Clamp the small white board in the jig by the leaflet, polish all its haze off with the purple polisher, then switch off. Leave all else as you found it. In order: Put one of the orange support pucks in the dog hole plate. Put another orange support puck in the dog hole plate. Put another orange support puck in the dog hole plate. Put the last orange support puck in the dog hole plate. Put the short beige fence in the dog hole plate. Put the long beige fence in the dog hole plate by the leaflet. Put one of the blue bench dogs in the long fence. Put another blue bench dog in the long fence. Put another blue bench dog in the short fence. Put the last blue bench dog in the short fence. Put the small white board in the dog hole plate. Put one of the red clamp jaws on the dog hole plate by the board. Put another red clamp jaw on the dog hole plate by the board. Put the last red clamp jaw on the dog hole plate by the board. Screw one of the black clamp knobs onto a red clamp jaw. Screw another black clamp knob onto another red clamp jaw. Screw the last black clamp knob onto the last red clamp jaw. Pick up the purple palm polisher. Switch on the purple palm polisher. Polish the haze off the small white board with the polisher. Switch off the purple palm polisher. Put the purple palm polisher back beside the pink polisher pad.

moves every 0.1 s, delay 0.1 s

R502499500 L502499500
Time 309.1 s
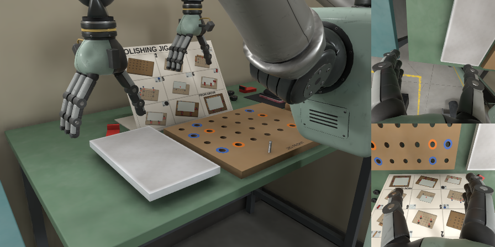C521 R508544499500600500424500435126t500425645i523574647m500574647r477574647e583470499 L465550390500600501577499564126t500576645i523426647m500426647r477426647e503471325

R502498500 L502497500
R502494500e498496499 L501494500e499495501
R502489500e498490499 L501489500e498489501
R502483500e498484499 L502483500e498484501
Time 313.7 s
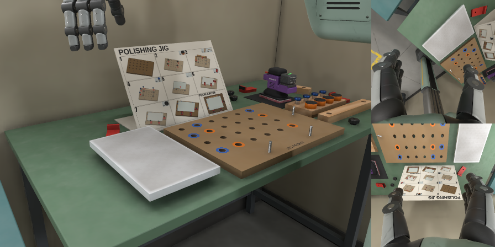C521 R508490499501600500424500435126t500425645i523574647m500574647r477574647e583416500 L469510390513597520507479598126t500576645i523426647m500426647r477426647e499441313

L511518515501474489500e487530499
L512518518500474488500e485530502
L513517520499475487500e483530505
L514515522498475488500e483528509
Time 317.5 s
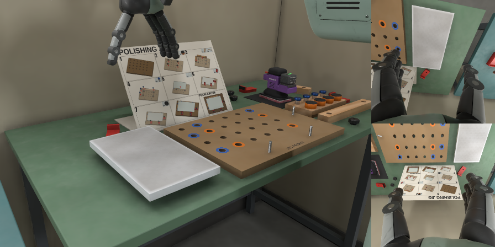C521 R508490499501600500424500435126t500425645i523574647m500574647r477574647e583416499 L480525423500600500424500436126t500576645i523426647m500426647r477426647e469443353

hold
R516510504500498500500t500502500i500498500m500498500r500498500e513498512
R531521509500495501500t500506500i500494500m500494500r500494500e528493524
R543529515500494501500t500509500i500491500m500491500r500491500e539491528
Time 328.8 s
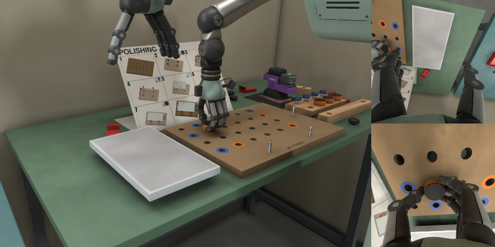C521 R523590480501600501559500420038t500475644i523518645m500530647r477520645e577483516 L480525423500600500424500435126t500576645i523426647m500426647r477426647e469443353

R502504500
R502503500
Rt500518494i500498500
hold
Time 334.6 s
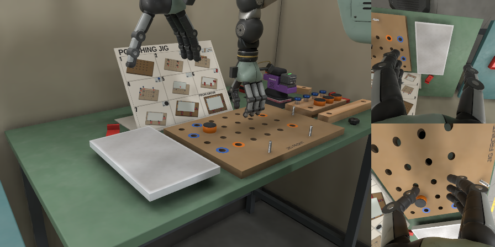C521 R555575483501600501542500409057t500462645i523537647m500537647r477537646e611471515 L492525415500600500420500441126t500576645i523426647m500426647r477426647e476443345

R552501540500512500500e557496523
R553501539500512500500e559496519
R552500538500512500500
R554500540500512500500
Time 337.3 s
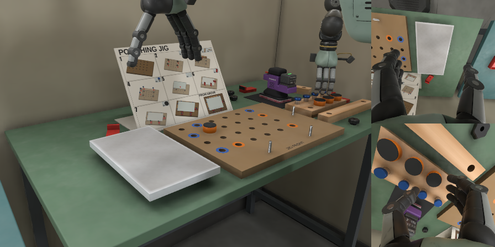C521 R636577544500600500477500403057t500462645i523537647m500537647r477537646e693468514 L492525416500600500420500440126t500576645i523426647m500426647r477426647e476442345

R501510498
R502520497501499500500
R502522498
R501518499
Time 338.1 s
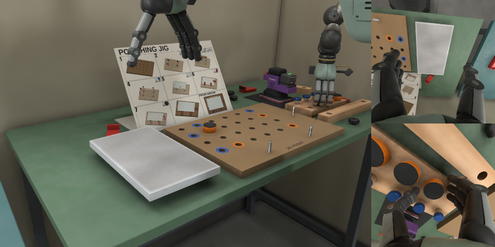C521 R637589544500600500477500403057t500462645i523537647m500537647r477537646e690472516 L492525416500600500420500440126t500576645i523426647m500426647r477426647e476443345

hold
Rt500502500i500498500m500498500r500499500
Rt500505500i500495500m500495500r500495500
Rt500509500i500491500m500491500r500492500
Rt500511500i500489500m500489500r500489500
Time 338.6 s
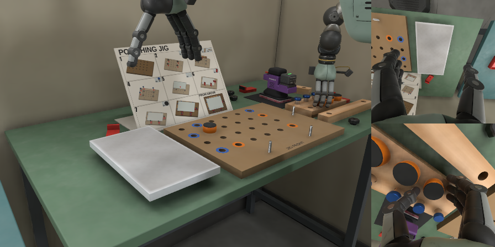C521 R637589544500600500477500403047t500467645i523531647m500531647r477532646e690472516 L492525416500600500420500440126t500576645i523426647m500426647r477426647e476443345

Rt500512500i500488500m500488500r500488500
Rt500503499i500498499m500498499r500499500
Rt500509497i500498499m500495498r500498499
Rt500516494i500496498m500490496r500496498
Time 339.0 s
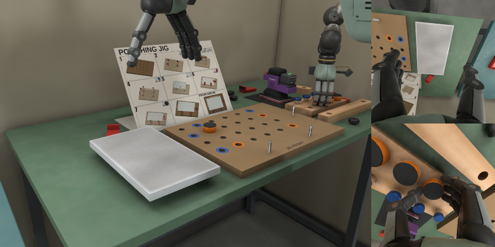C521 R637589544500600500477500403040t500471645i523525646m500529647r477526646e690472516 L492525416500600500420500440126t500576645i523426647m500426647r477426647e476442345

Rt500519494i500493498m500487497r500492498
Rt500519494i500491498m500483496r500492498
Ri500492498m500480495r500494499
Rm500478494r500495499
Rt500517494
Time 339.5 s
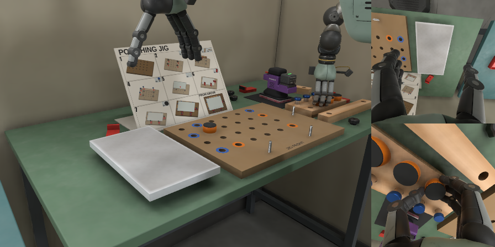C521 R637589544500600500477500403038t500475644i523520645m500531647r477520645e690472516 L492525416500600500420500440126t500576645i523426647m500426647r477426647e476442345

R500496499
R500482498500499500500
R495469496500497500500
R474475488500492500500e487490508
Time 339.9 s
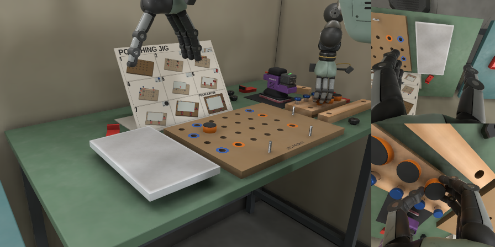C521 R636582543499600500479500402037t500475644i523520645m500531647r477520645e692470515 L492525416500600500420500440126t500576645i523426647m500426647r477426647e476442345

R453489480500488499500e464494517
R442497476500487499500e453499520
R441499475500487500500e452501517
R441499474500487500500e447500515
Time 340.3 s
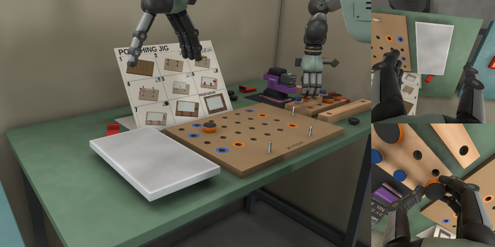C521 R610580533500600500501500400037t500475644i523520645m500531647r477520645e675469522 L491525416500600499420500440126t500576645i523426647m500426647r477426647e476442346

R443499474500487500500e444501512
R445501474500487500500e444503507
R447503475500487501500e445504504
R453505479500489501500 L501499499
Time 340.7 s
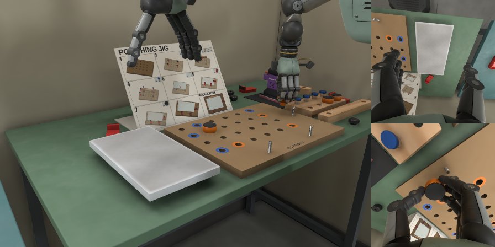C521 R586581523500600500520500402037t500475644i523519645m500531647r477520645e652469525 L492525416500600500420500440126t500576645i523426647m500426647r477426647e476443345

R463506484500492500500
R472506487500493500500
R481504491500495501500
R490502495500497501500
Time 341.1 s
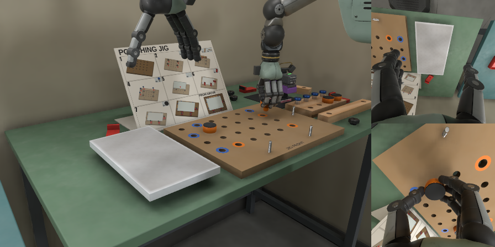C521 R575583518500600500528500404037t500475644i523519645m500531647r477520645e638472524 L491525416500600500420500440126t500576645i523426647m500426647r477426647e476443345

R497500498
R500499499
hold
hold
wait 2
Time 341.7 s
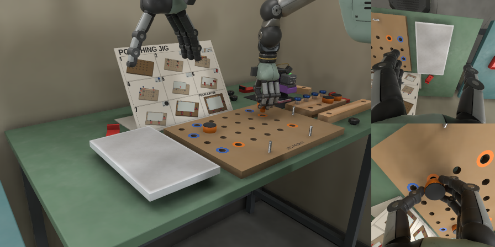C521 R574583518500600500529500404037t500475644i523519645m500531647r477520645e637472524 L491525416500600500420500440126t500576645i523426647m500426647r477426647e476443345

R502499501
hold
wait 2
R502500500
R503502500
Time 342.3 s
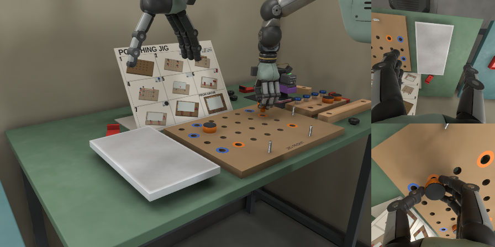C521 R574583518500600500529500404037t500475644i523519645m500531647r477520645e637472524 L492525416500600500420500440126t500576645i523426647m500426647r477426647e476443345

R503503501
R503503501500500499500
R503502501
R503502501
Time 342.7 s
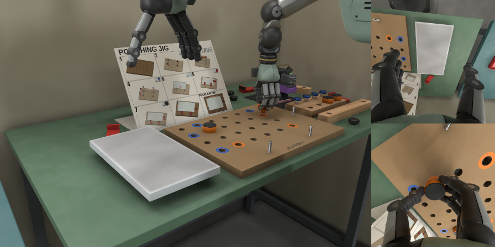C521 R575585518501600500529500404037t500475644i523519645m500531647r477520645e637473524 L492525416500600500420500440126t500576645i523426647m500426647r477426647e476443345

R502503501t500517495i500495499m500478494r500495499
hold
R501502499
R500502499
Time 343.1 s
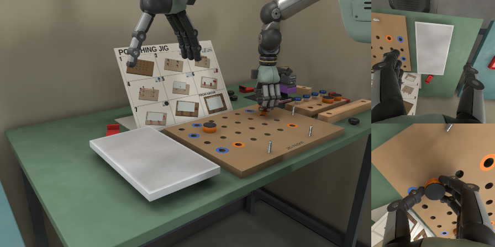C521 R575586519501600500529500404038t500475644i523519645m500530647r477519645e637474524 L492525416500600500420500440126t500576645i523426647m500426647r477426647e476443345

R500502499
R501502500
R502503500
R502504499
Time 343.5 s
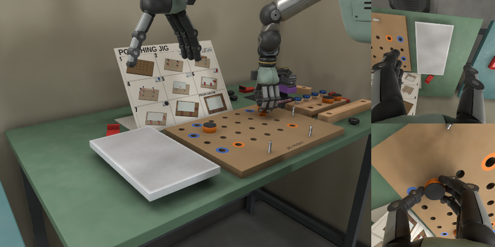C521 R575587519501600500529500404037t500475644i523519645m500530647r477519645e636474524 L491525415500600500420500440126t500576645i523426647m500426647r477426647e476442345

R503506499
R502499500
hold
R502500500
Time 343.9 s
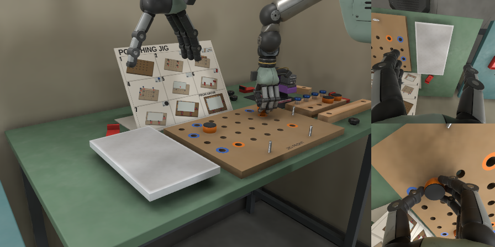C521 R575587519501600500529500404037t500475644i523519645m500530647r477519645e636474524 L491525416500600500420500440126t500576645i523426647m500426647r477426647e476443345

hold
hold
hold
R502496499
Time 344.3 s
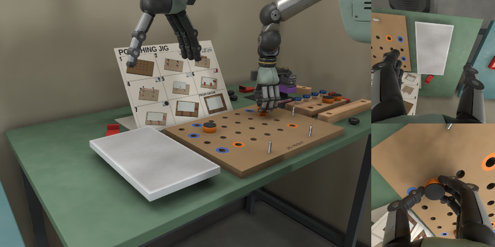C521 R575587519501600500529500404037t500475644i523519645m500530647r477519645e637474524 L492525415500600500420500440126t500576645i523426647m500426647r477426647e476443345

R502492499
R501491500
R501492500
R501494499
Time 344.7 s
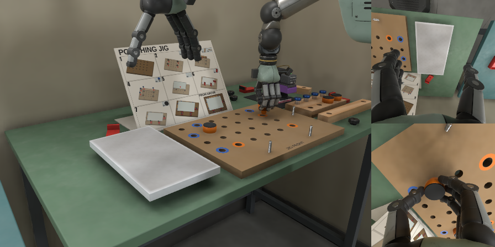C521 R575585519501600500529500404037t500475644i523519645m500530647r477519645e638473524 L492525416500600500420500440126t500576645i523426647m500426647r477426647e476443345

R501496499
hold
R501498500
hold
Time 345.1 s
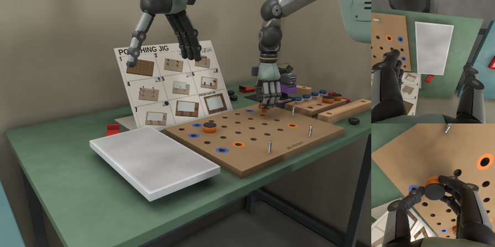C521 R575583519501600500529500404037t500475644i523519645m500530647r477519645e638472524 L491525416500600500420500440126t500576645i523426647m500426647r477426647e476443345

hold
hold
R501502499
R501504499
R501504499499500500500
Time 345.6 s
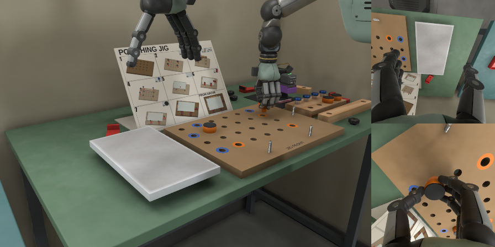C521 R575584519501600500529500404037t500475644i523519645m500530647r477519645e637473524 L492525416500600500420500440126t500576645i523426647m500426647r477426647e476443345

R500503499
R500503499
R500503500
R500502500
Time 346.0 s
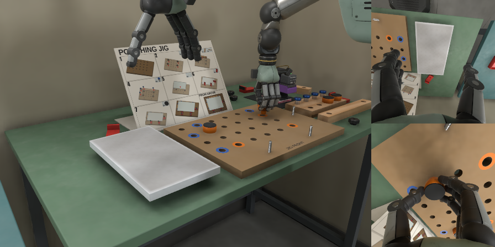C521 R575586518501600499529499404037t500475644i523519645m500530647r477519645e637474524 L491525416500600500420500440126t500576645i523426647m500426647r477426647e476443345

R500502499
R501502499
R502503500
R502503500
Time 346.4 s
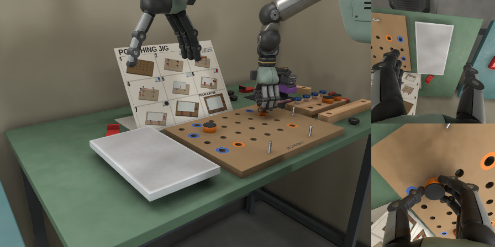C521 R575587518501600499529499404037t500475644i523519645m500530647r477519645e636475523 L491525416500600500420500440126t500576645i523426647m500426647r477426647e476443345

R502504499
R502504500r500495498
R502504500
R502504500
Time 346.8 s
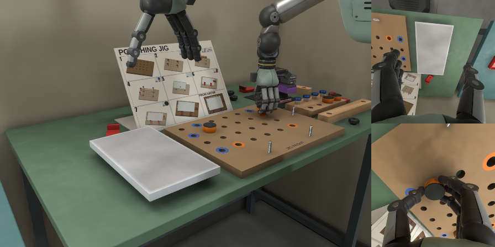C521 R574589518501600499529499404037t500475644i523519645m500530647r477519645e636476523 L491525415500600500420500440126t500576645i523426647m500426647r477426647e476443345

R502504500
R502504500
R501504500
hold
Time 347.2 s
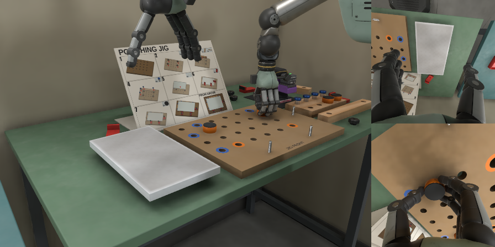C521 R575591518501600499529499404037t500475644i523519645m500530647r477519645e636477523 L491525415500600500420500440126t500576645i523426647m500426647r477426647e476443345

hold
hold
R502500500t500509498i500498499m500489498r500498499
Rt500501500i500500501m500499500r500499500
Rt500499500i500501500m500501500r500501500
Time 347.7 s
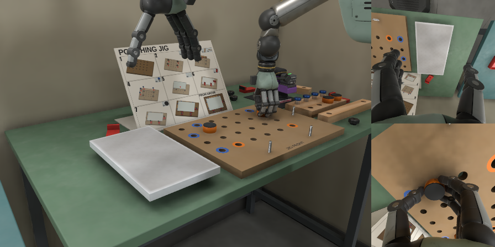C521 R575591518501600499529499404040t500473645i523519646m500531647r477519645e636477523 L491525415500600500420500440126t500576645i523426647m500426647r477426647e476443345

Ri500501500
Rt500499500i500501500m500501500r500501500
Ri500502500m500501500r500502500
Rt500495499i500506500m500505500r500506500
Rt500490500i500516500m500509500r500514501
Rt500490500i500516501m500511500r500516502
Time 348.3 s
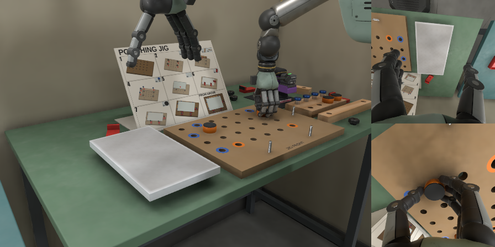C521 R575591518501600499529499404045t500471644i523523646m500533647r477523645e636477523 L491525416500600500420500440126t500576645i523426647m500426647r477426647e476443345

Ri500511501m500511500r500511502
Rr500505501
Rt500499500m500505499
R504491502500501500500t500499500i500501500r500502500
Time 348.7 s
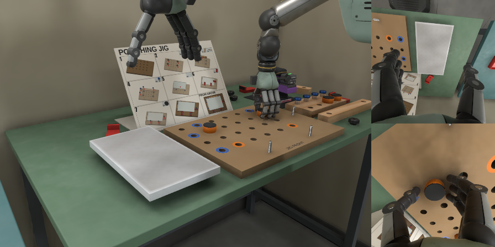C521 R575591519501600499529499404064t500463645i523536647m500544647r477535647e636477523 L492525416500600500420500440126t500576645i523426647m500426647r477426647e476443345

R510477507500502500500t500499500m500497500
R521468517500505500500i500501500m500495500
R535468529500508500500m500494500e536479505
R544468537500510500500m500495500e544479503
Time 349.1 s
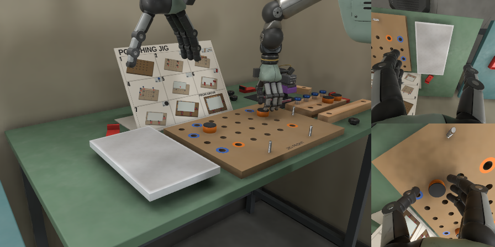C521 R581581524501600499524499403062t500462645i523536647m500542646r477537647e647470525 L491525415500600500420500440126t500576645i523426647m500426647r477426647e477443345

R546469539500511501500m500496500e545482499
R548473537500511500500e545486497
R552478535500511500500e544489494
R556486530500512500500
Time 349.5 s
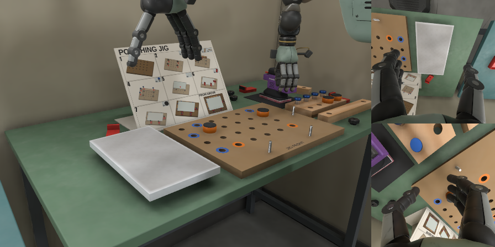C521 R601569540500600499508499400058t500462645i523536647m500538646r477537647e668463523 L492525416500600500420500440126t500576645i523426647m500426647r477426647e476442345

R560497523501512500500
R562507516501511500500
R562514511500511500500
R557516507500510500500
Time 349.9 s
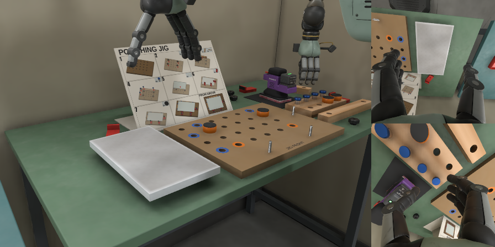C521 R627569550500600500490500400058t500462645i523536646m500537646r477537647e688466517 L492525416500600500420500440126t500576645i523426647m500426647r477426647e476442345

R547514505500508499500
R537510504500506499500
R528508503501505500500
R517504501501503500500
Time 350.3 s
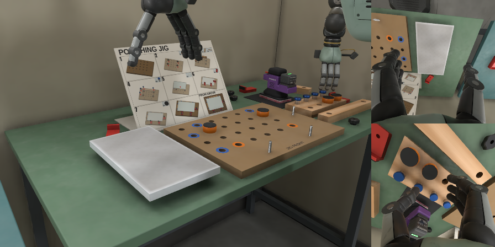C521 R646575552500600499479499402058t500462645i523536647m500537646r477537647e698468511 L492524416500600500420500440126t500576645i523426647m500426647r477426647e476442345

R509502500
R503500499
R501499499
hold
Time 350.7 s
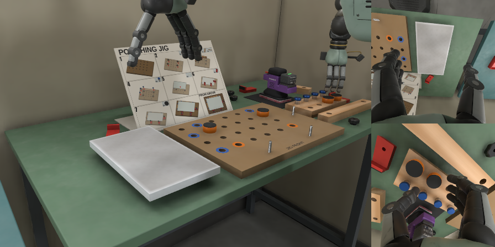C521 R650576553500600500477500403058t500462645i523536647m500537646r477537647e699469511 L492525416500600500420500440126t500576645i523426647m500426647r477426647e476442345

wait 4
R499499498
hold
hold
hold
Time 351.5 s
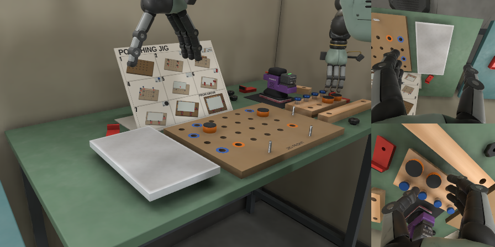C521 R650576553500600500477500403058t500462645i523536647m500537646r477537647e699469511 L492524416500600500420500440126t500576645i523426647m500426647r477426647e476442345

R499510499
R498520500500501500500e489503507
R499523500e488503507
R498519501500500501500
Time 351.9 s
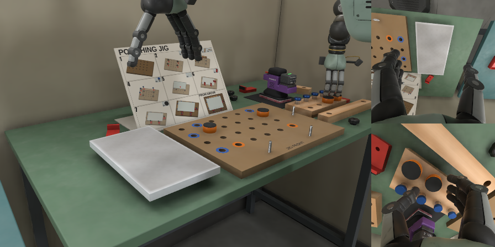C521 R649583553500600500476500403058t500462645i523536646m500537646r477537647e696470513 L492525416500600500420500440126t500576645i523426647m500426647r477426647e476442345

R500516499
R500512498
R501506499
hold
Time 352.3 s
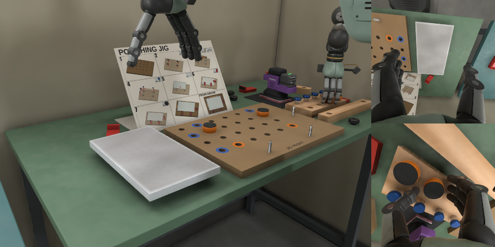C521 R649589553500600500476500403058t500462645i523536646m500537646r477537647e694472514 L492524416500600500420500440126t500576645i523426647m500426647r477426647e476443345

hold
Rt500502500i500498500m500499500r500498500
Rt500505500i500495500m500495500r500495500
Rt500509500i500491500m500492500r500491500
Rt500511500i500489500m500489500r500489500
Rt500512500i500488500m500488500r500488500
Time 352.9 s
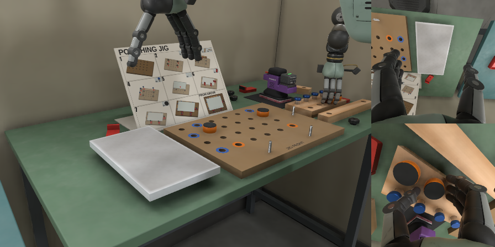C521 R649589553500600500476500403048t500467645i523531647m500533646r477532647e694472514 L492524416500600500420500440126t500576645i523426647m500426647r477426647e476442345

Rt500505500i500495500m500490500r500495500
Rt500499500i500495500m500501500r500495500
Rt500505499i500499500m500497499r500499500
Rt500514496i500495498m500493498r500495498
Rt500522493i500492497m500488497r500492497
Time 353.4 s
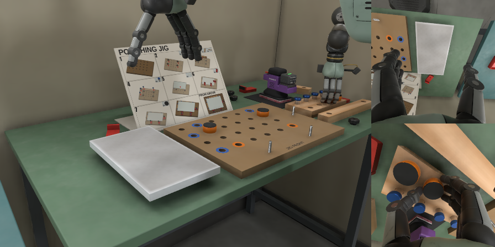C521 R649589553500600500476500403040t500472645i523522646m500529647r477522646e694472514 L492525416500600500420500440126t500576645i523426647m500426647r477426647e476443345

Rt500521492i500492497m500486496r500491497
Rt500520493i500491498m500482496r500493498
hold
hold
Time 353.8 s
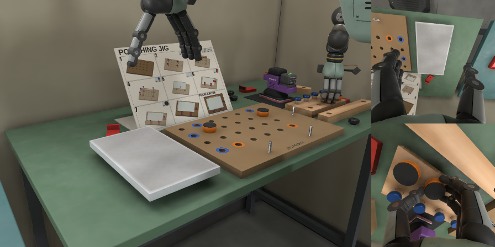C521 R649589553500600500476500403038t500475644i523520646m500531647r477519645e694472514 L492524416500600500420500440126t500576645i523426647m500426647r477426647e476442345

R500482498500497500500i500491497
R496467494500494500500
R481473478501487500500
R466489461501480500500
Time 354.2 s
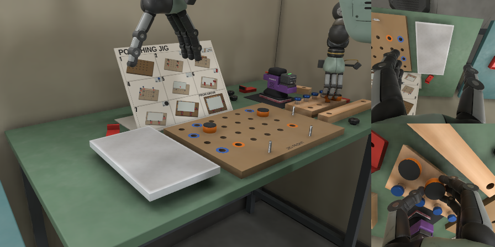C521 R647580552499600500483500401037t500475644i523520646m500530647r477518645e697469512 L492524416500600500420500440126t500576645i523426647m500426647r477426647e476442345

R458497453500478499500e483497510
R456499453500478499500e476496513
R456499453500478500500e473498515
R458499452500478500500e467500515
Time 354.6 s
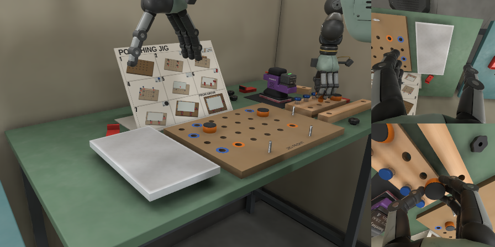C521 R629579532500600501516500401037t500475644i523520646m500530647r477518645e688468517 L492525416500600500420500440126t500576645i523426647m500426647r477426647e476442345

R458499452499478500500e460500516
R458500451499478500500e453501515
R458502453500478500500e449504514
R460504456500479500500e447506511
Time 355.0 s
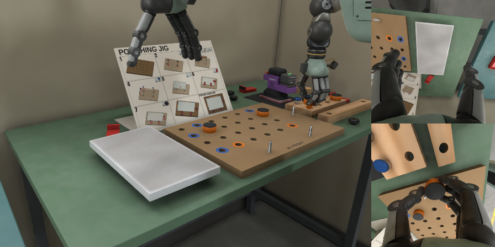C521 R608580509500600500551500414037t500475644i523520646m500530647r477519645e669469523 L492525416500600500420500440126t500576645i523426647m500426647r477426647e476442345

R466505461499482501500e451505505
R473505468500486501500
R480505476500489501500
R487505483500492500500
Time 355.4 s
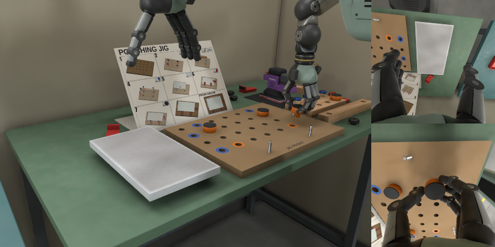C521 R595582495500600500569500428037t500475644i523520646m500530647r477519645e651471525 L491525416500600500420500440126t500576645i523426647m500426647r477426647e476442345

R493502490500495500500i500492498m500481495
R497500495
hold
hold
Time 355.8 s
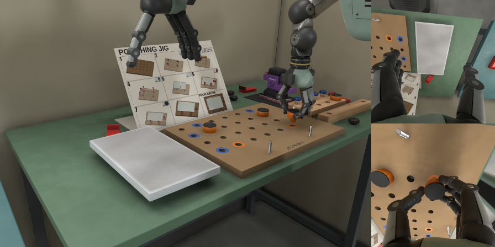C521 R593583492500600500572500431037t500475644i523520646m500530647r477519645e647472525 L492525416500600500420500440126t500576645i523426647m500426647r477426647e476442345

hold
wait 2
R502500501
hold
hold
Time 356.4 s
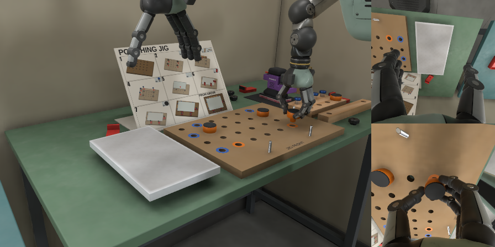C521 R593583492500600500572500431037t500475644i523520646m500530647r477519645e647472525 L491525416500600500420500440126t500576645i523426647m500426647r477426647e476442345

hold
R501500499
R501502499
R501503500500500499500
R501503500
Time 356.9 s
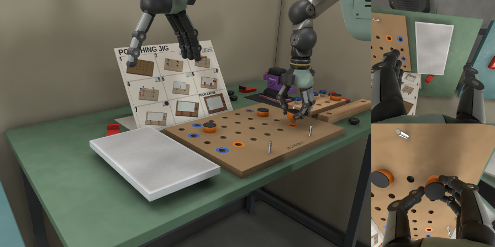C521 R593584492501600500572499431037t500475644i523520646m500530647r477519645e646473525 L492525416500600500420500440126t500576645i523426647m500426647r477426647e476442345

R501503500500500499500
R502503500
R502503500
R501503499
